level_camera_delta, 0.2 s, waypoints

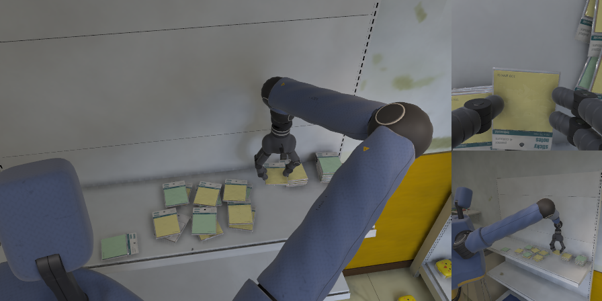R 168 999 982, -1 100 -1, -100 -1 -2, 52, tips 0 -37 176, 15 37 178, -15 37 178. Base. Camera 1082, 0 67 74, 100 1 0

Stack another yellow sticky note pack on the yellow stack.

R541503524501491499486t500508498i500494499m500494499 B500500500
